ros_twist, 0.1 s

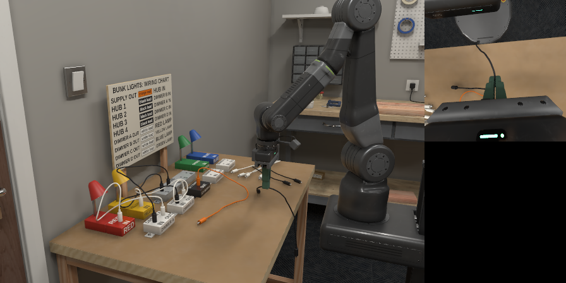R 348 97 115, 0 -1 -100, 0 100 -1, 2. Base. Camera 81 1183 567, 37 -89 -27, -92 -38 -1

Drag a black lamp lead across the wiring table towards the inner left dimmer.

twist: {linear: {x: 0.003, y: 0.087, z: -0.124}, angular: {x: 0.00, y: 0.00, z: 0.00}}
gripper: {position: 0.000}
cmd_vel: {linear: {x: 0.000, y: 0.000}, angular: {z: 0.00}}
